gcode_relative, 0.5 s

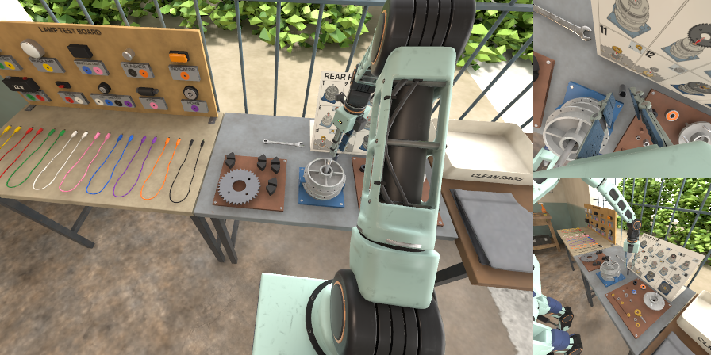R 593 -59 75, 0 0 -100, 65 -76 0, 34. Base. Camera -8 143 710, 57 6 -82, 11 -99 0

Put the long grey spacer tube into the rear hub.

G91 G1 X-1.6 Y-1.4 Z-13.5
